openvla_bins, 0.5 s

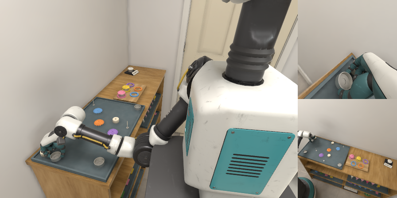R -408 245 747, -6 85 52, -99 -1 -10, 24, tips 15 19 124, 15 73 125, 6 44 70, -10 41 63, -21 39 57. Base. Camera 650, 4 -85 -52

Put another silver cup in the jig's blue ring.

159 68 158 126 159 147 26 128 128 128 128 128 128 128 128 128 128 128 128 128 128 128 128 128 128
